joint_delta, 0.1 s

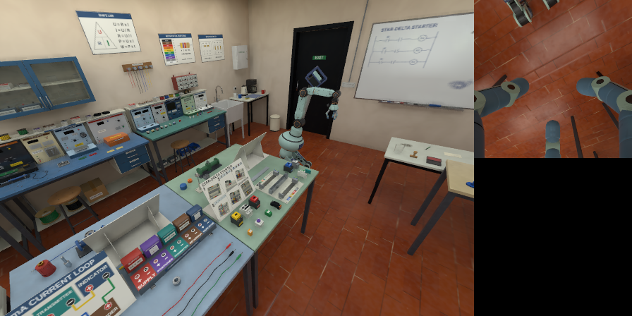R joints -1 -13 98 0 85 -30, 330 5 1145, -1 0 -100, 86 51 0, 60, tips 0 -38 146, 33 19 146, -33 19 147. Torso joints 168. Base. Camera 874 -2177 1894, -59 63 -52, 75 65 -7

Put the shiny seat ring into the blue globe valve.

R499502498500500501500 B514499491
